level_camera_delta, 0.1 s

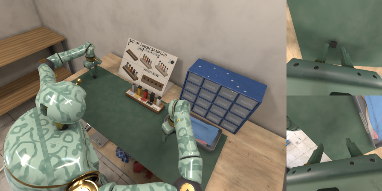R 168 722 426, -1 100 0, 85 1 53, 66. L -339 821 1015, 0 100 0, -70 0 -71, 35. Base. Camera 884, 3 72 69, 100 -5 0

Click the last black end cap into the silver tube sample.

R500500500 L499512501500500500500 B500500500
